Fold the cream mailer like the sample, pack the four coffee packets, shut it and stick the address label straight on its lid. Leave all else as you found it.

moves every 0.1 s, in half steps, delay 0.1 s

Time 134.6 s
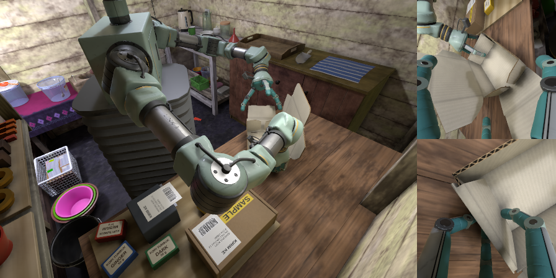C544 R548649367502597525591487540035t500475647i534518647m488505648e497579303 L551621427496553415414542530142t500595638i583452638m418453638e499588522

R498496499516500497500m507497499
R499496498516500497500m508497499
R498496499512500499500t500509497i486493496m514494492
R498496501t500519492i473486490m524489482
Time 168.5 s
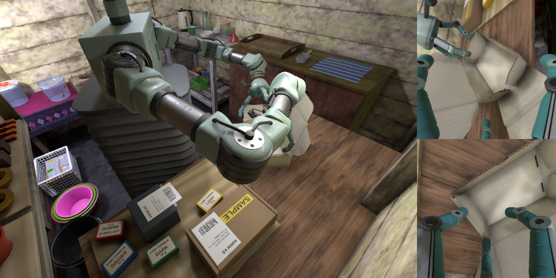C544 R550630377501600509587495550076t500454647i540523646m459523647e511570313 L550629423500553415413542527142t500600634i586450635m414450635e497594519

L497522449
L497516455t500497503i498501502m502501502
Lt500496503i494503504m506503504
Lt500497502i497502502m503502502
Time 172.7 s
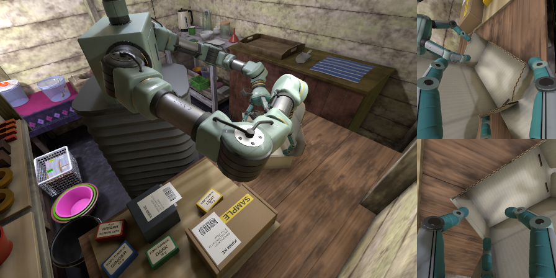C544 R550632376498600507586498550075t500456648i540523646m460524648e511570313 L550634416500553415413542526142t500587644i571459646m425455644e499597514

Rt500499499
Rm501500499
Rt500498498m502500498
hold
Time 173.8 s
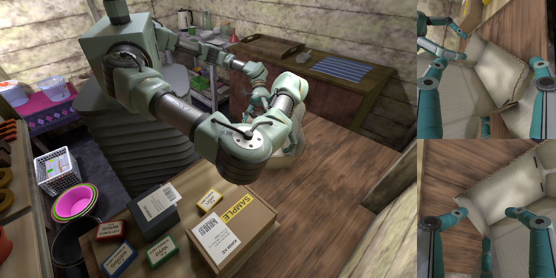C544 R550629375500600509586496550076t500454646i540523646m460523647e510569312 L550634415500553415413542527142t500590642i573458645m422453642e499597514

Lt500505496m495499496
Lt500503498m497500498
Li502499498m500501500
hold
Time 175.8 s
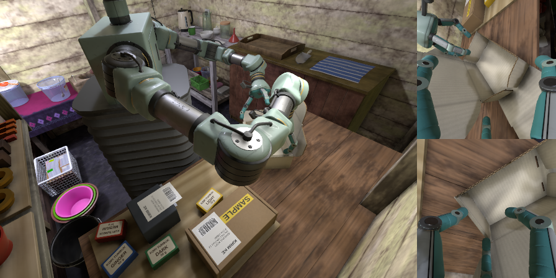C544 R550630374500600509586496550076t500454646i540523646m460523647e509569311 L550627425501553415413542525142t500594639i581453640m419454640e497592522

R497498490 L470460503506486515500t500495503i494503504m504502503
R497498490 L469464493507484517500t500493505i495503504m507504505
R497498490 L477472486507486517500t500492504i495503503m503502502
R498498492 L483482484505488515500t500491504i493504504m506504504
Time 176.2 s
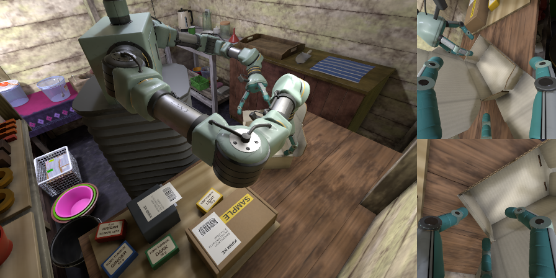C544 R550630372499600509586496551076t500454646i540523646m460523647e509569310 L546622424504556417408534519142t500586645i575456644m425457644e497586526

R498498492 L491492484504490513500t500492502
R498498492500498500500 L495496485503490512500t500494501i494504502m506503502
R498498492 L499500484503490512500t500495500i495503501m508505501
R498498492 L499500484503490512500t500495500i493504500m507504500
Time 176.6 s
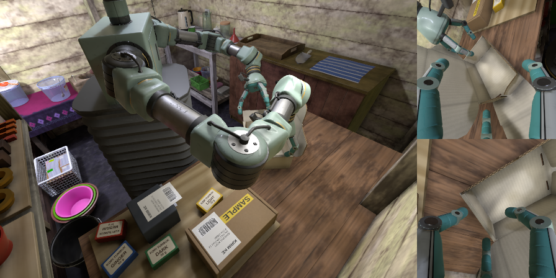C544 R550630371499600509586496551076t500454646i540523646m460523647e508569309 L545621422504558419405526514139t500576647i568461647m432461647e499583525

R498500492 L499500484503490512500t500498500i496502500
R496502493504500499500 L499500484503490512500t500496500i495503500m503502500
R496504493508500500500 L499500484503490512500t500493500m504502500
R496506495515500500500t500501500i499500500m501500500 L500500485505490511500t500491500i494503500m507504500
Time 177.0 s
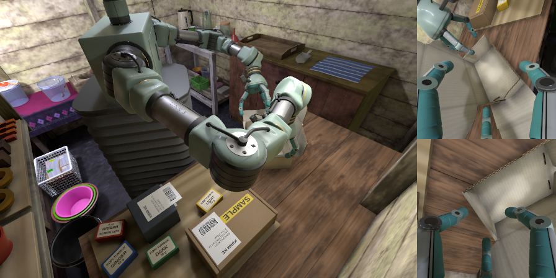C544 R550631370499599511586495551076t500454646i540523646m460523647e506569308 L546622419504560420402520509126t500570647i562464647m438464647e501581523

R496508495517500501500 L500502485505490511500t500492500i492504500m504502500
R499510496519500501500 L500500485505490511500t500493500i495503500m506503500
R497510497519500501500 L499500484503490510500t500495500
R499510496520500498500 L499500484503490510500t500495500i495503500m506504500
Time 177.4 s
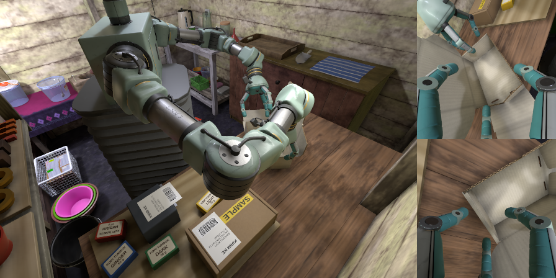C544 R550632369499598520586491551075t500455646i539523646m460523647e503571305 L546622416505562422401514505110t500561647i556468647m445468647e503579521

R497510497520500498500 L500500485503490510500t500495500i492505500m504502500
R497512497520500498500 L500500485503490512500t500494500i491505500m506504500
R497512497521500500500 L498500486503490512500t500494500i492505500m504502500
R497512497519500501500 L497500484503490512500t500494500m506504500
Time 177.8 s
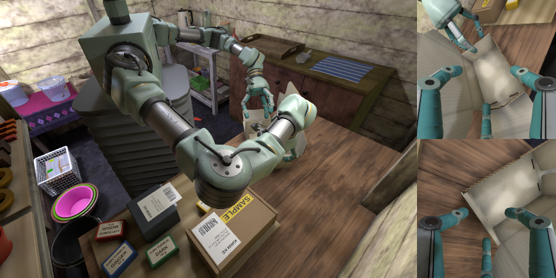C544 R550635369499595531586485549075t500455646i539523646m460523647e499574302 L546623414505564423400508499094t500554647i547473647m450471647e505577518

R499510496519500501500 L499500484505490511500t500495500i496502500m509505500
R497510497519500501500 L500500485505490511500t500495500i496502500m504502500
R498506499515500500500 L499500490t500501500m504502500
Lt500500499i499501500
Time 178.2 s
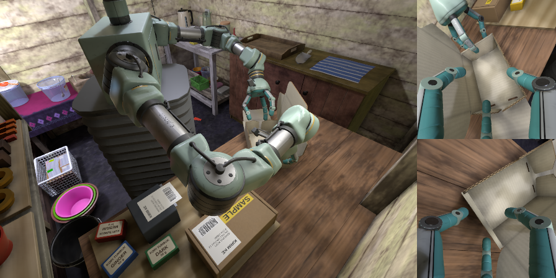C544 R550636368498591541586480548075t500455646i539523646m460523647e496576300 L547623411506566425400502494083t500549647i542475647m456475647e507575515

L498498499t500494499i493504499m509505499
Lt500498500i499501500m502501500
Lt500495500i494504499m506504499
Lt500501500i502499500m498499500
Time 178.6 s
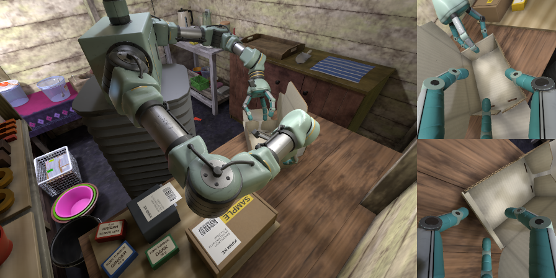C544 R550637368499591542586480547075t500455646i539523646m460523647e495576300 L547623411506566425400501494073t500546646i538478646m462478646e507575515

R498500501504500499500t500502500i498498500m503498500 L498498499501498502500t500499500i498501500m502501500
R498504499508500500500t500506500i493496500m507496499 L496498495501496504500t500494499i493504499m507504499
R498508499515500500500t500501500i500499500m501500500 L497500490502494508500t500495500i496502500m504502500
R497510497516500499500t500499500 L498500486503492510500t500495500
R497512497518500499500 L501504481503490512500t500496501i497501501m503502501
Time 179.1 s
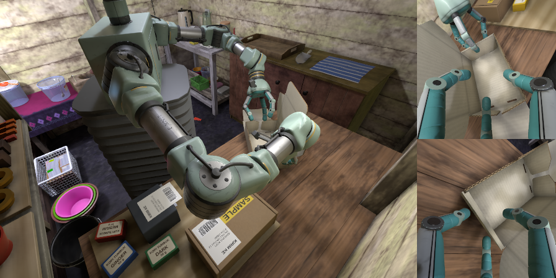C544 R550638368498589546586477546068t500458646i536521646m464521646e494577299 L547624410505567426400499492063t500541646i534481646m466480646e508574514

R497510497521500500500 L502508479504488513500t500496500i497502500
R499510496521500500500i500500501m499500500 L501516475505486517500t500495500i496503500m504502500
R499510498521502500500 L500520473506484519500t500495500i496503500m504502500
R499512498518500499500 L502524470508482519500t500495500i496502500m504502500
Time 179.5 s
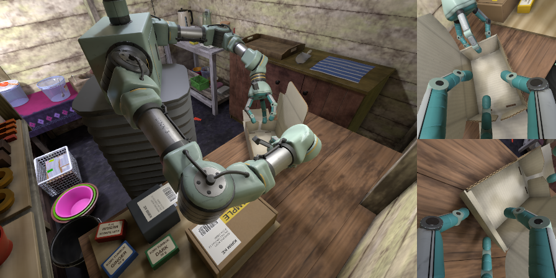C544 R550640368498583555586473544072t500456646i539522646m462522647e491579298 L547626406505569428401491485056t500536646i531482647m469482646e510573509

R498512499519500501500 L502524470508482519500t500495500i496502500m504502500
R497512497519500501500 L502526470508484519500t500495500i495502500m504502500
R497512497521500500500 L501524468506484519500t500495500i496502500m504502500
R498510499518502499500t500501500i499500500m501500500 L504524470506484519500t500490500i491505500m509505500
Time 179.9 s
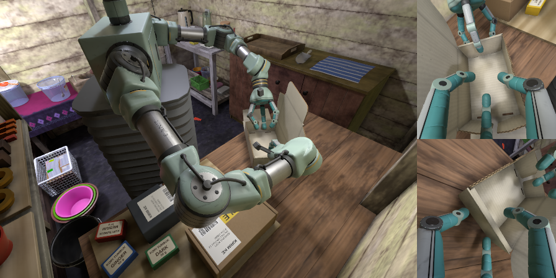C544 R550642367498577564586469540072t500456646i538522647m462522647e489582298 L548630402504572431405482476044t500530646i526485647m474485646e512573502

R497510505516500499500 L504524470507484517500t500494498i492505497m508505497
R498506509512500499500 L502524470507484517500t500499500i498501500m501501500
R498502509508500500500 L502526470508484519500t500496500i497502500m503502500
R497500505 L501528468505484517500t500491501i493504501m507504501
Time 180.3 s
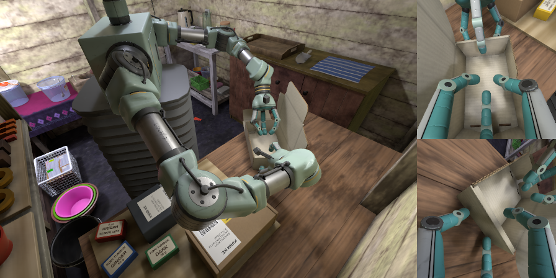C544 R550643368498571570586465537071t500457646i538522647m462522647e488584298 L549634397502575434409473467030t500524646i520489646m480488645e514573495

L500530465504488513500t500495498i493504497m507504497
L499534463502492508500t500499500i499501500m501500500
Rm500499500 L498538459t500496501i497502501m503502501
L498542457t500498501i499500502m500500502
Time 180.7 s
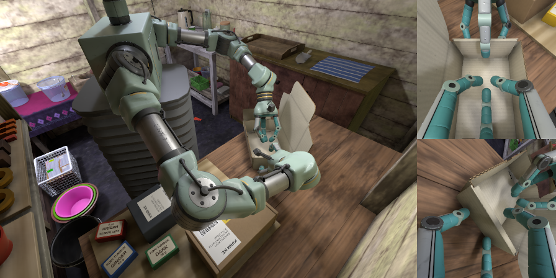C544 R550644368499570571586464537071t500457646i538522647m462522647e488585298 L550640391501576435414468461019t500518646i515492645m485491645e514576487

L498542457t500496501i497502501m503502501
L497536455t500495500i495503500m504503500
L497528455m504503500
L497520455t500494500i495503500m505503500
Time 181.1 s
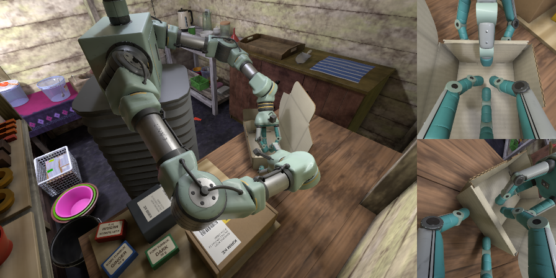C544 R550644368498570571586465537070t500457646i538522647m462521647e488585298 L550647384501576436414467460010t500512647i511494647m488493647e513581479

L497512453t500495500i495503500m505502500
R497496503 L498506457t500495500i495503500m505502500
R497496505 L496502466t500496500m505503500
R498498507 L498498478t500495498i494504497m505503497
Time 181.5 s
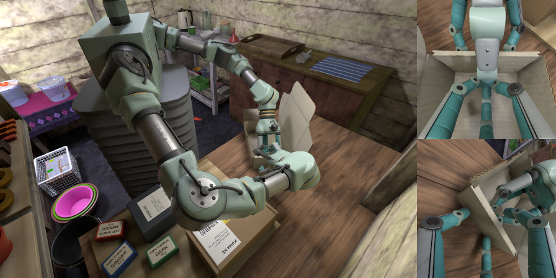C544 R550644368498570571586465537070t500457646i538522647m462521647e488585298 L550649377501577436414467460000t500507647i507496648m492495647e512583471

R498498509m501501500 L497496484t500494497i493504496m506504497
R497498511 L498496486t500492496i489506494m509506495
R498498513 L497494484t500485492i481511487m518511488
R496500514 L497494482t500479486i473516478m526515479
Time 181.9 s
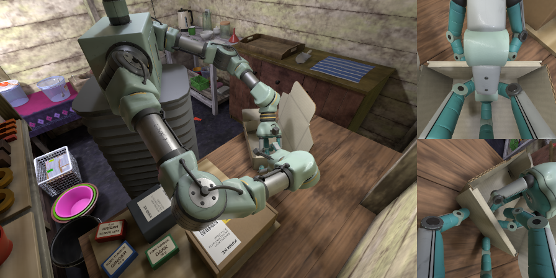C544 R550644368499571571586464537071t500457646i538522647m461521646e488585298 L550649374501577436414468460000t500506647i506496648m493496647e512584468

R496500516m503501500 L498494480t500476483i469519472m530518473
R495500518 L497494476t500475483i469520471m531519472
L496494474
Rt500500501m505501501 L496492474
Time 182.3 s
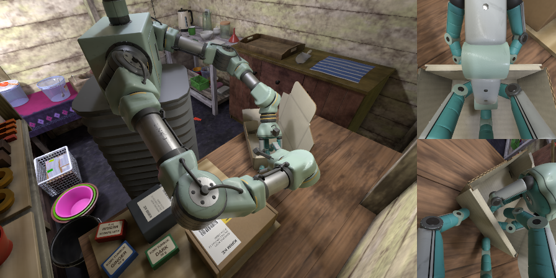C544 R550644368499571570586464537072t500457646i537522647m460521646e489585298 L550649373501577436414468460000t500503645i504495647m494495647e512584467

Rt500500501 Lt500477484
Rm506501501
Rm507502501
Rm507502500
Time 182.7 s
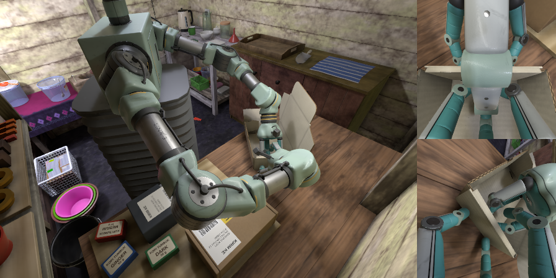C544 R551644368500572569586465537072t500457647i537522647m460521647e488584298 L550649372501577437414468460000t500503645i504494647m494495647e512583466

Rm508502500
Rm509502500
R494500516 L495494485
R493500511m510502500 L494494487
R493498506 L495496491e499500488
R492496502m510502499 L494496495
R494490500m511502499 L494496502
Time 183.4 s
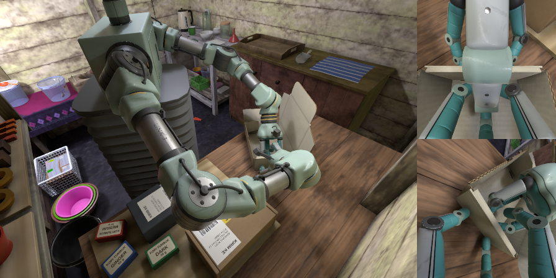C544 R550644367499571570586465537071t500457647i537522647m460522647e488584298 L550649372501577436414468460000t500503645i504495647m494495647e512583466

R494484500 L493496506
R496478499 L495496512
R497474497m508500499 L495494518
L496494522
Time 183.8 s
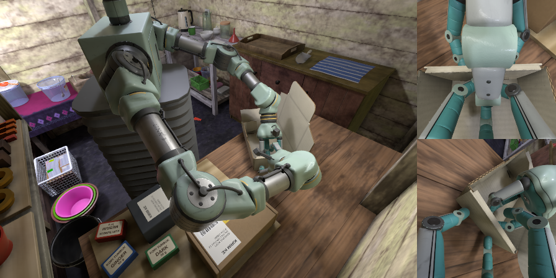C544 R550642367499570571586465537068t500457647i537522647m468523646e488583297 L550649373501576436414468460000t500504646i505495647m494495647e512583468

R498486499m503500500 L497492524t500481487i474517478m525516479
Rm496499500 L497494520
Rm494500501 Lt500478485i471519475m528517476
Rm493499500 Lt500476483i469520471m530519472
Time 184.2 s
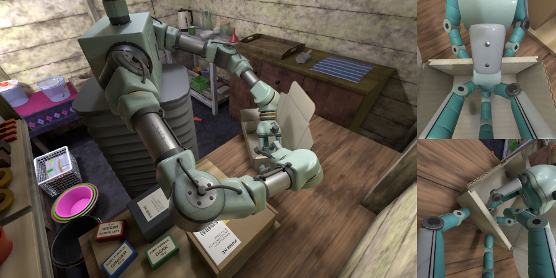C544 R550640366499570571586465537068t500457647i537522647m467522646e487583297 L550649376501576436414468460000t500504646i505495647m494496647e513582471

hold
Rm497499500 L496496501
Lt500478484i471518474m528517475
Lt500484489i478514482m521513483
Lt500491494i486509490m514508491
Lt500497498i494504496m505503497
L494496502t500498499i496502498m503501498
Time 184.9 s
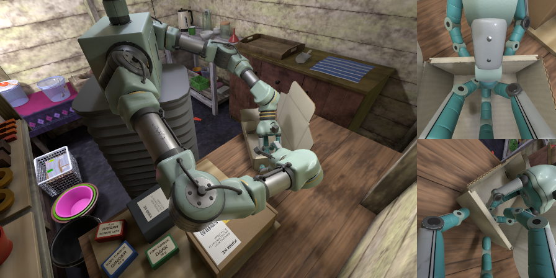C544 R550640366498570571586465537070t500457647i537522647m463522647e487583297 L550649376501576436414468460000t500506646i506495647m494496647e513582471

Lt500498498i495502497
hold
Li495503497
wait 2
L497490520
L497482538
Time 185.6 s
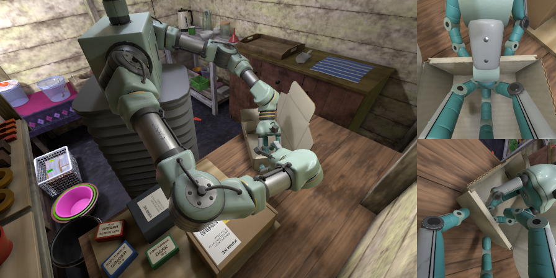C544 R550640366498570571586465537070t500457647i537522647m463522647e487583297 L550649376501576436414468460000t500507646i506495647m493495647e513582471

L499468559t500500499i498501498m502501498
R499494502498500501500i501500500 L498456570t500504500i503498499m498498499
R498488507485500500500 L497446574t500509500i507496500m494496500
R499480511471500500500t500499500m499501500 L495440575500502500500
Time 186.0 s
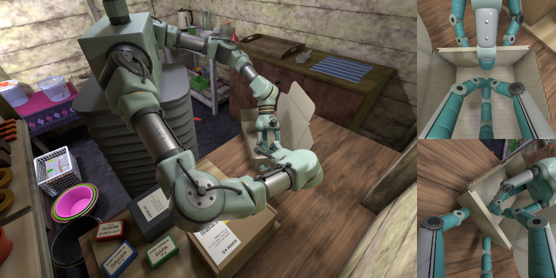C544 R550640366498570571586465537070t500457647i538522647m463522647e488582297 L550644384501576436414468460002t500509645i507494646m492495646e514578482

R500474513458500500500 L496442570503510495500t500509501i508495501m493495501
R500470515452500500500i501501500 L495444566507518489500m495497500
R503468516449500498500 L495448560510528485500t500506501i506497500m494497500
R503468516448500499500t500499500m499501500 L494450556511532482500t500504500
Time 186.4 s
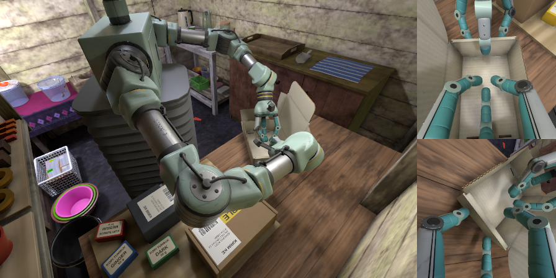C544 R550637368498584555586473544072t500456647i538522647m462522647e493577299 L549636395500578437411471464021t500519646i515490647m485490647e514571492

R502468514448500499500 L495452554511534482500t500506500i506498500m494497500
R501470516448500499500t500498500i501501500m498501500 L495452554511534480500t500503500m496498500
R501470518448500499500 L496454556513534480500t500506500i506497500m494497500
R501472523449500498500 L495458560513534480500t500503500i503499499m496499500
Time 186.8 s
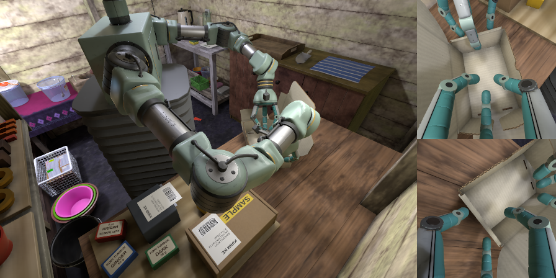C544 R551633369499596530586486550074t500455647i539523647m461523647e501573304 L549629404497581442404482479033t500525647i521488647m479487647e514566498

R501476533462500499500 L496464564513534481500t500507500i506497499m494497500
R499482540477500499500 L496472570511534482500t500503500i503498500m497499500
R498488536 L497480574511534482500t500507500i507496500m493496500e489480541
L497486580511534480500t500503500i504498500m497498500e490480543
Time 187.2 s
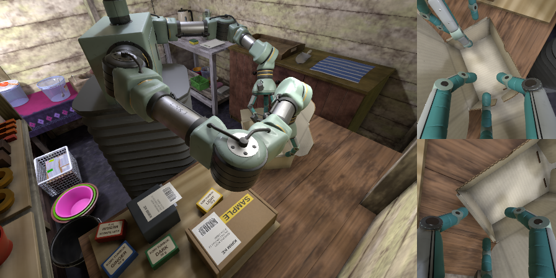C544 R551630373500599510585495552076t500454647i539523647m460523647e509569312 L549624414496586448400493497044t500530647i526485647m474485647e513561504

L497488580513534480500t500508500i507496500m493496500e488480543
L498490584513534480500t500503500i503498500m497498500
L497490582513534481500t500508500i507496500m493496500
L500488584511534482500t500503500i503498500m497498500
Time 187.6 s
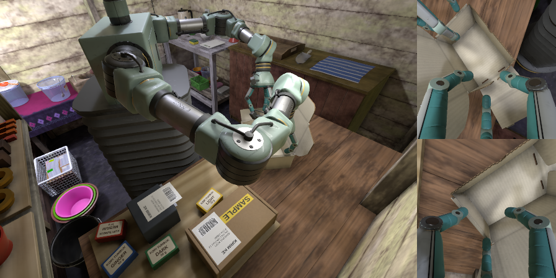C544 R551630375500600509585495552076t500454647i539523647m460523647e510569312 L548622426497589455401504515058t500537647i532481647m468481647e511558512

L498490584511534482500t500509500i508496500m492496500
L498490584511532480500t500503500i503498500m497498500
L498490584513532480500t500509500i508496500m492496500
L497490580511532482500m494497500
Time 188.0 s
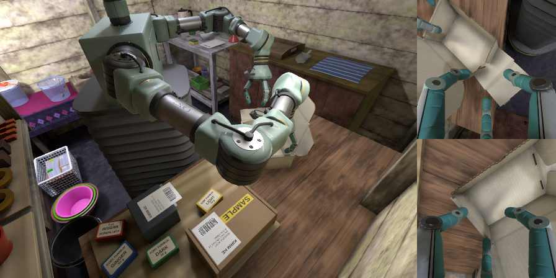C544 R551630375500600509585495552076t500454647i539523647m460523647e510569312 L548621439498592461406512533072t500544647i538478647m462478647e507557520

L497492559509524487500i505497500m495497500
hold
hold
hold
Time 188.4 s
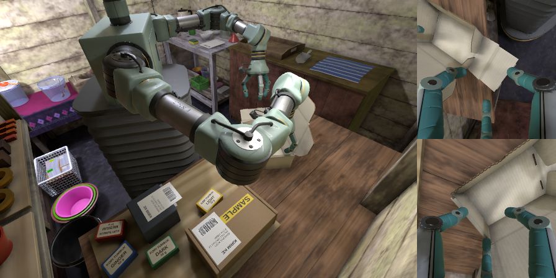C544 R551630375500600509585495552076t500454647i539523647m460523647e510569312 L548621449500594465412517545084t500550647i543475647m457475647e505556524

hold
hold
hold
R497506503498498501500
R495514506498494501500
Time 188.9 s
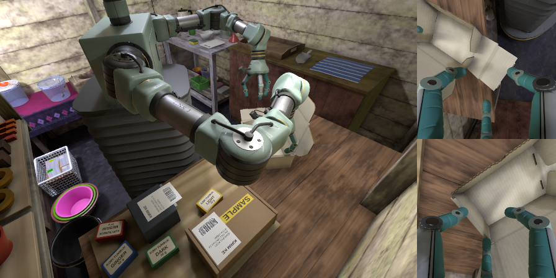C544 R551630375500600509585495552076t500454647i539523647m460523647e510569312 L548620448500594465412517545084t500550647i543475647m457475647e505556524

R495522506
R497522503
R496520501
R496522499
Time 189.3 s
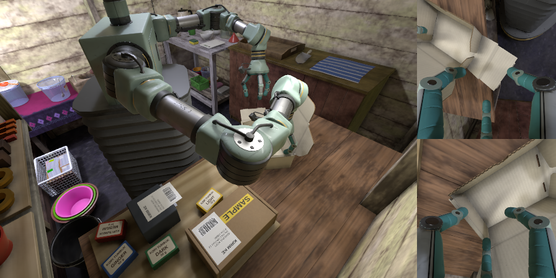C544 R551632376499600509584496554076t500454647i539523647m460523647e511571313 L548620449500594465412517545084t500550647i543475647m457475647e505556524

R498528499
R498534499
R498540499
R498542499t500500501
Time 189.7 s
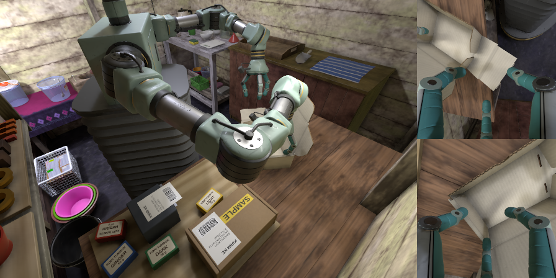C544 R551633376498600507584498554076t500454646i539523647m461524646e511571314 L548620449500594465413517545084t500550647i543475647m457475647e505556524

R497542497
hold
R494540495
Rt500501503m498499501
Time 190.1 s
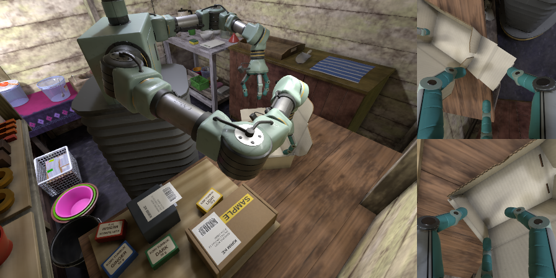C544 R551634376497600506584500554076t500453645i539523647m461524646e512571316 L548620449500594465413517545084t500550647i543475647m457475647e505556524

hold
hold
R494522493t500501503m497498500
R494504493t500502504
R496484495
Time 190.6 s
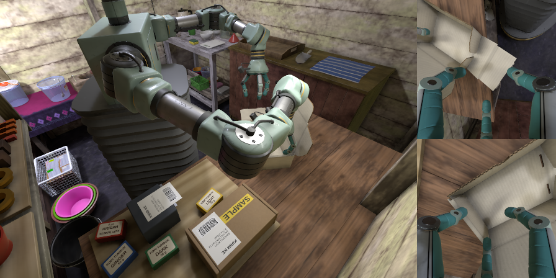C544 R551633376496600505584500555075t500454646i539523647m461524647e513571316 L548620449500594465412517545084t500550647i543475647m457475647e505557524

R496470495m497498500
R495470497m497499500
Rt500500499
Rt500499498m500501500
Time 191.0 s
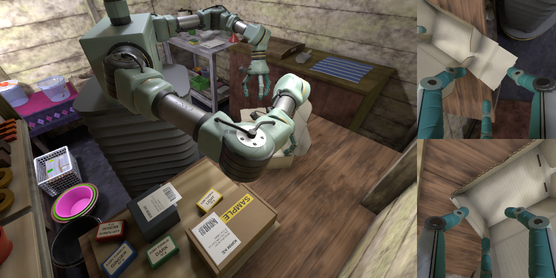C544 R551630375498600508584497554075t500455649i539523647m458522647e511569313 L549621448500594465412517545084t500550647i543475647m457475647e505556524

Rt500499498m502501500
hold
Rm501501500
hold
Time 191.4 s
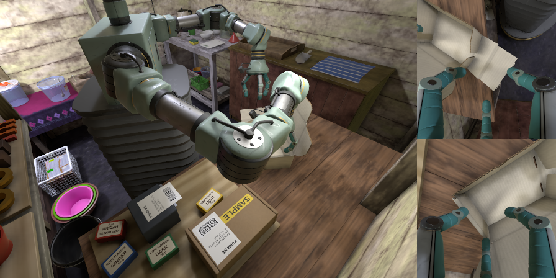C544 R551629376499600509584496554076t500454647i539523647m460523647e511569313 L548620449500594465412517545084t500550647i543475647m457475647e505556524

R497498503499498498500t500501500i499500500m501500500 L498500507t500503500i503498500m497498500
R491496513496484495500t500505499i495497499m505497499 L493510540493500498500
R487496525493470490500t500504500i497498500m503498500 L489522576485498498500t500504500i503498500m497498500
R481496535490456486500t500506499i494496499m506496499 L486532608479496498500t500505500i504498500m496498500
